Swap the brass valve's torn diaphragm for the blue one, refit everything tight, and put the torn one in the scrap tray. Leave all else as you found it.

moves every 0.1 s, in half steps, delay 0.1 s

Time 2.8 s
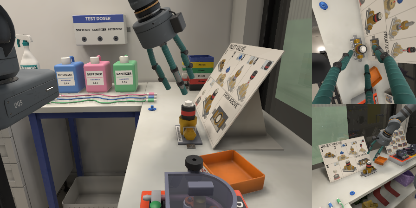C518 R518533398539589523576454547072e455430351

hold
hold
R503500500498500501500
R507506502495498506500
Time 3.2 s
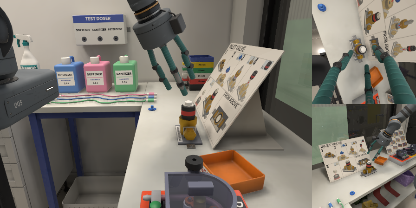C518 R518534399540589524576454545072e455430351

R513514507491494512466
R516520511488492520500
R515520509486492524500
R512518509483492524500
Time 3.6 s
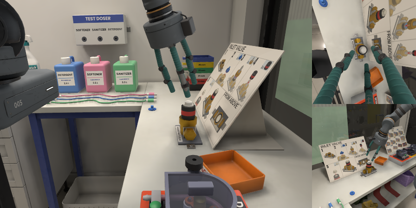C518 R521536400528594519579466552060e462432355

R511520507483490524500
R513520507483490524500
R512522506483492521500
R508522504485494519500
